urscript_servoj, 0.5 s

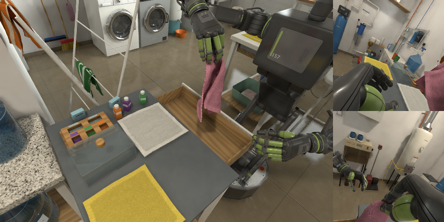R joints 100 38 -74 79 125 -67 -16, 521 -71 1226, -13 37 -92, 46 85 27, 0, tips 17 40 125, 21 51 126, 8 51 127, -12 47 121, -27 49 109. L joints 29 66 -46 119 33 -11 102, 488 144 1034, 22 -91 -34, -97 -18 -16, 30, tips 15 -25 124, 21 -69 126, 4 -70 125, -13 -70 122, -28 -72 109. Torso joints 447. Base. Camera 982 231 1495, -48 -53 -70, -78 62 6
servoj([1.7440, 0.6711, -1.2832, 1.3723, 2.1758, -1.1766, -0.2756]) # right
rq_move(255) # right
set_thumb([0.017, 0.040, 0.125]) # right
set_index([0.021, 0.051, 0.126]) # right
set_middle([0.008, 0.051, 0.127]) # right
set_ring([-0.012, 0.047, 0.121]) # right
set_little([-0.027, 0.049, 0.109]) # right
servoj([0.5109, 1.1455, -0.7993, 2.0839, 0.5826, -0.1836, 1.7824]) # left
rq_move(175) # left
set_thumb([0.015, -0.025, 0.124]) # left
set_index([0.021, -0.069, 0.126]) # left
set_middle([0.004, -0.070, 0.125]) # left
set_ring([-0.013, -0.070, 0.122]) # left
set_little([-0.028, -0.072, 0.109]) # left
set_torso([0.447])
set_base([0.000, 0.000, 0.0000])

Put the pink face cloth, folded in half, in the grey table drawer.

servoj([1.7195, 0.5494, -1.2189, 1.1591, 2.2724, -1.4281, -0.5546]) # right
rq_move(254) # right
set_thumb([0.020, 0.079, 0.104]) # right
set_index([0.019, 0.027, 0.114]) # right
set_middle([0.005, 0.038, 0.119]) # right
set_little([-0.028, 0.049, 0.109]) # right
servoj([0.6683, 1.1890, -0.9832, 2.0402, 0.6782, -0.0784, 1.7231]) # left
set_thumb([0.015, -0.024, 0.124]) # left
set_ring([-0.013, -0.070, 0.121]) # left
set_little([-0.028, -0.073, 0.109]) # left
set_base([0.000, 0.000, 0.0001])
